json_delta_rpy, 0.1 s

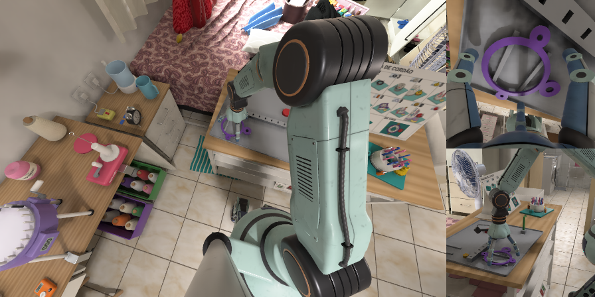R 419 272 31, -1 0 -100, -10 -99 0, 142, tips 0 -82 147, 71 41 147, -71 41 147. Base. Camera 27 225 704, 35 10 -93, 26 -96 0

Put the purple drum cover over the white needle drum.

{}
